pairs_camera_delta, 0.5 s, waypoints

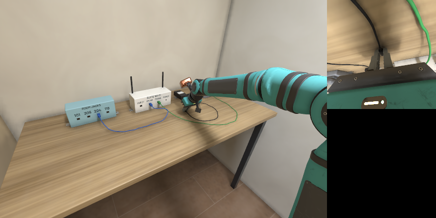R 140 2 952, -25 51 82, -89 21 -41, 12. Camera 498, 2 -86 -51

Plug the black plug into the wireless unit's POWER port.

position x=-14 y=-22 z=-13 rotation rx=-0.5 ry=-0.3 rz=-0.5 grip=-12
